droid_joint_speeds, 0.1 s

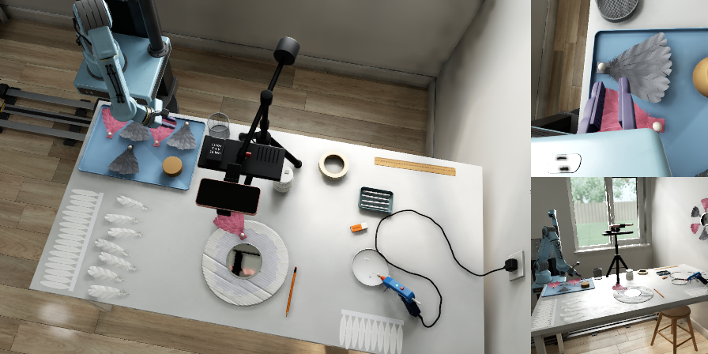R joints -43 29 -9 130 -72 -57 -136, 336 364 66, -18 73 -66, 97 24 0, 20. Torso joints 383. Base. Camera 1142 807 1617, -40 -4 -92, -18 98 4

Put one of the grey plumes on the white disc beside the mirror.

[-0.10, 0.01, 0.07, 0.08, -0.03, 0.00, -0.17, 0.73, 0.000, 0.000, 0.000, 0.00]
